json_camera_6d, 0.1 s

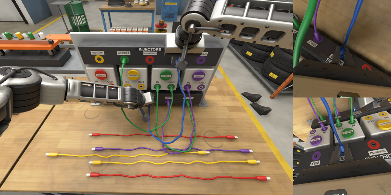R 112 -135 490, 0 22 97, -100 -1 1, 13. L 9 33 662, 35 18 92, -91 27 30, 13. Base. Head 0 46. Camera 555, 0 -70 -72
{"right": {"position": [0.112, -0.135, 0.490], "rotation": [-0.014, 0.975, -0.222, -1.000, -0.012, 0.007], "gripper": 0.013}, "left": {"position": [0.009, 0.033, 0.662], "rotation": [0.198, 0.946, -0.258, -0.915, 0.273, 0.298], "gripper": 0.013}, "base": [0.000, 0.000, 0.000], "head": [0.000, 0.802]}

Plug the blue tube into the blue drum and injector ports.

{"right": {"position": [0.113, -0.138, 0.493], "rotation": [-0.016, 0.977, -0.213, -1.000, -0.014, 0.008], "gripper": 0.000}, "left": {"position": [0.009, 0.028, 0.667], "rotation": [0.201, 0.948, -0.248, -0.915, 0.272, 0.299], "gripper": 0.000}, "base": [0.000, 0.000, 0.000], "head": [-0.001, 0.801]}
